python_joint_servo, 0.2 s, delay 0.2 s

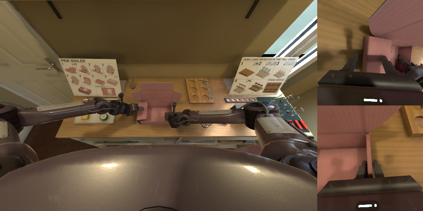R joints 53 33 -108 94 -13 -61 114, 466 -103 30, 60 -7 -79, 0 -100 9, 20. L joints 61 58 -104 103 -19 -15 124, 466 148 90, 37 -42 -83, 0 -89 46, 68. Torso joints 928. Base. Head 0 60. Camera 117 0 762, 50 0 -87, 0 -100 0
right.servo_j([0.927, 0.578, -1.893, 1.643, -0.229, -1.070, 1.982])
right.gripper.move(0.020)
left.servo_j([1.059, 1.004, -1.808, 1.801, -0.340, -0.254, 2.159])
left.gripper.move(0.068)
torso.move(0.928)
base.move(0.000, 0.000, 0.000)
head.move(0.001, 1.052)

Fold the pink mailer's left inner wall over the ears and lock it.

right.servo_j([0.934, 0.541, -1.951, 1.601, -0.155, -1.082, 1.979])
left.servo_j([1.008, 0.901, -1.850, 1.837, -0.168, -0.553, 2.091])
left.gripper.move(0.056)
torso.move(0.927)
head.move(0.004, 1.051)
